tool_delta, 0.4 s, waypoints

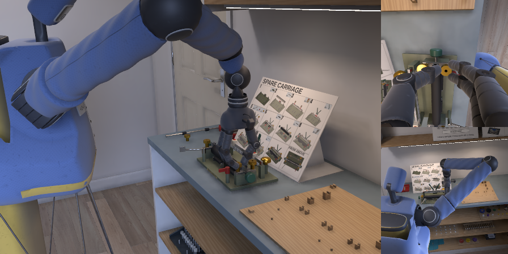R 127 502 1224, 0 100 1, -95 0 -33, 13, tips 0 -18 177, 15 17 178, -15 19 178. Base. Camera 597, -1 30 95, 100 5 0

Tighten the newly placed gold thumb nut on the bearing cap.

R502501500499500590487t500510496i500494498m500493498 B500500500
